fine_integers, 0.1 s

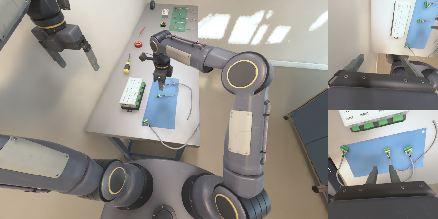R 506 81 972, 0 0 -100, 99 -10 0, 31. L 375 346 1173, 0 0 -100, 0 -100 0, 110. Camera 42 11 1472, 54 7 -84, 13 -99 0
50577,8074,97207,-23333,-21005,37,3111,37487,34603,117320,31403,-13,-24,11000

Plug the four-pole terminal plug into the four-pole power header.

52009,9449,94528,-21647,-22808,-52,3111,37494,34570,117323,31409,-13,-15,11000
